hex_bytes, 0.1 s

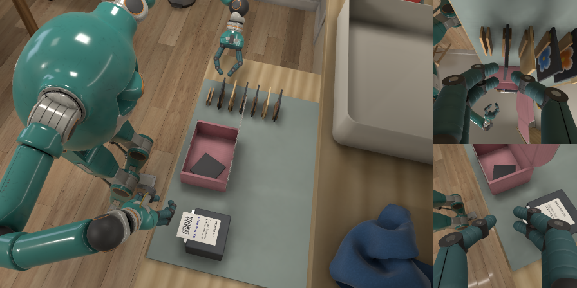R -90 843 330, 37 73 57, 84 0 -55, 24, tips 0 -21 145, 12 20 147, -12 20 147. L 96 910 887, -15 71 -69, 98 0 -22, 16, tips 0 17 145, 12 -17 147, -12 -16 146. Base. Camera 1828, 6 85 53, 100 -7 0

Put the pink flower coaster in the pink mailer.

800800800800800800CEA80080080080080080080080080080B7FA840800800800DDC800800800800800800800800800800800800
